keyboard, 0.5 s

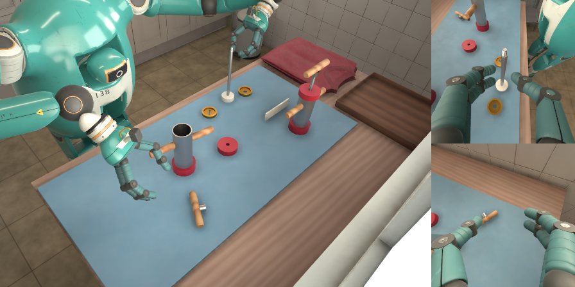R -110 603 443, 65 72 -25, -34 -2 -94, 69, tips 0 -44 146, 12 43 146, -12 43 146. L 101 618 1010, -52 65 -56, -73 0 68, 24, tips 0 22 145, 12 -20 147, -12 -20 147. Base. Camera 1683, 3 73 68, 100 -4 0

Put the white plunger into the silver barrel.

L> a20 f7 s21
